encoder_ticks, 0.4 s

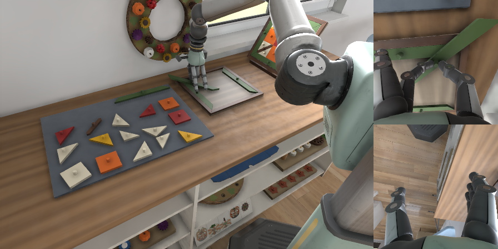R joints 144 31 -115 119 -73 42 113, 424 -139 247, -1 -1 -100, 47 88 -1, 126, tips 0 -75 145, 23 74 147, 0 74 147, -23 74 147. L joints 116 10 120 87 52 28 25, 474 588 43, -4 5 -100, 81 58 0, 7, tips 0 14 144, 23 -95 136, 0 -11 146, -23 -94 136. Torso joints 674. Base. Camera -505 401 646, 73 15 -67, 23 -97 3
3684,2401,736,3407,1223,2525,3330,126,0,-75,145,23,74,147,0,74,147,-23,74,147,3367,2159,3419,3043,2642,2371,2338,7,0,14,144,23,-95,136,0,-11,146,-23,-94,136,674,0,0,2048

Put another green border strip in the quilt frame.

3685,2401,737,3407,1223,2525,3330,126,0,-75,145,23,74,147,0,74,147,-23,74,147,3405,2157,3413,3036,2652,2415,2386,0,0,7,142,23,-86,141,0,1,141,-23,-86,141,674,0,0,2048
